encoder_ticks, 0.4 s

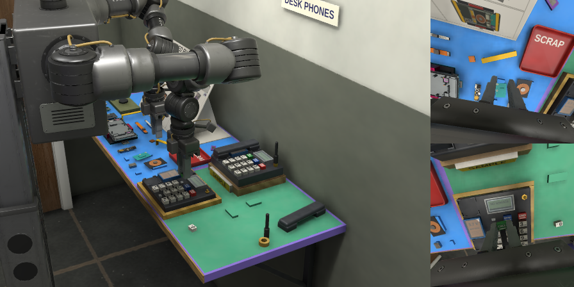R joints 88 -5 -117 112 -65 -12 10, 350 -12 80, 0 0 -100, 26 -97 0, 19. L joints 88 41 -124 134 -64 -26 9, 331 279 77, 0 0 -100, 19 -98 0, 24. Torso joints 806. Base. Camera 27 -1367 881, 26 85 -45, 96 -30 0
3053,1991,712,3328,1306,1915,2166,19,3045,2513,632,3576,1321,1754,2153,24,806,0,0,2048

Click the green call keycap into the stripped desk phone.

3025,1951,698,3270,1316,1910,2195,0,3045,2512,632,3576,1321,1753,2154,24,807,0,0,2048
